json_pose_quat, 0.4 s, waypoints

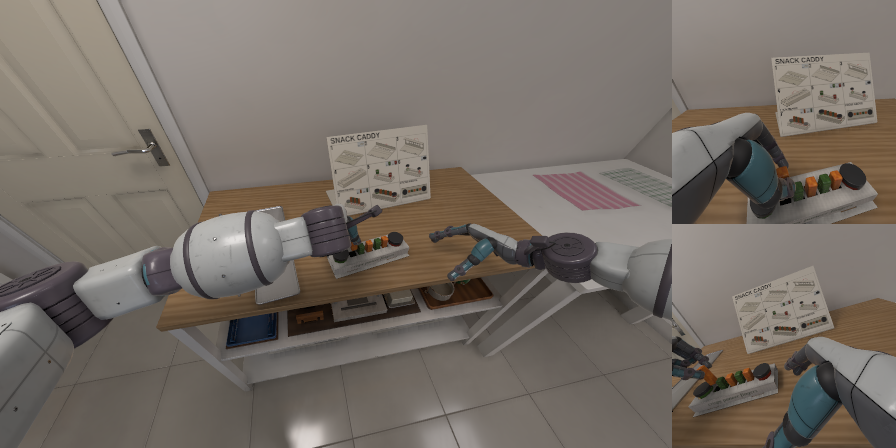R 529 -436 884, 20 74 -64, 96 -27 0, 119, tips 21 -14 152, 30 128 154, 6 130 155. L 644 -198 915, 9 -48 -87, -99 -11 -4, 6, tips 22 -39 153, 24 -75 155, 9 -54 86. Camera 218 -23 1390, 70 -20 -68, -27 -96 0
{"right": {"position": [0.529, -0.436, 0.884], "rotation": [0.257, -0.721, -0.549, -0.335], "gripper": 0.119, "thumb": [0.021, -0.014, 0.152], "index": [0.030, 0.128, 0.154], "middle": [0.006, 0.130, 0.155]}, "left": {"position": [0.644, -0.198, 0.915], "rotation": [0.154, 0.719, -0.647, 0.199], "gripper": 0.006, "thumb": [0.022, -0.039, 0.153], "index": [0.024, -0.075, 0.155], "middle": [0.009, -0.054, 0.086]}}

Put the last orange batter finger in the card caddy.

{"right": {"position": [0.529, -0.435, 0.885], "index": [0.030, 0.129, 0.154], "middle": [0.006, 0.130, 0.154]}, "left": {"position": [0.643, -0.197, 0.886], "rotation": [0.143, 0.721, -0.650, 0.193], "gripper": 0.000, "thumb": [0.023, -0.042, 0.152], "index": [0.024, -0.072, 0.154]}}
